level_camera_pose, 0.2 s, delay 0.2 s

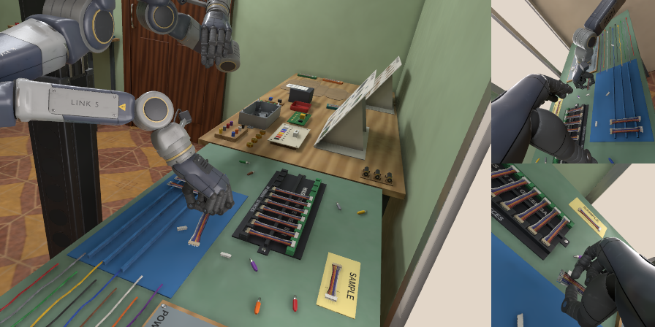R -27 415 592, 1 100 0, 98 -1 -19, 3, tips 18 33 107, 18 58 108, 7 45 63, -10 43 56, -22 42 51. L -81 172 934, 1 97 -26, -5 26 96, 96, tips 15 12 123, 21 -106 124, 4 -106 125, -13 -107 122, -28 -104 102. Base. Camera 490, 5 44 90, 99 -12 0
R493604398501600500598499481003t500500500i500500500m500500500r500500500l500500500 L480543483501597474495526596096t500500500i500500500m500500500r500500500l500500500 B500500500

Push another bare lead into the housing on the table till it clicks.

R500611381501600500594499466000t500506497i501493497m500501499l501500500
